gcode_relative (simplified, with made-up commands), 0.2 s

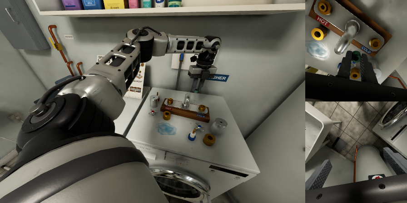R 358 -310 420, 0 0 -100, 0 100 0, 110. L 553 318 194, 1 0 -100, 83 -56 0, 19. Base. Head 55 38. Camera 90 70 474, 46 64 -61, 82 -58 0

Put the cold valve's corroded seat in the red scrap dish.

T2 G91 G1 X-40.0 Y25.1 Z10.0 A0.0 B0.0 C0.0 S0.0
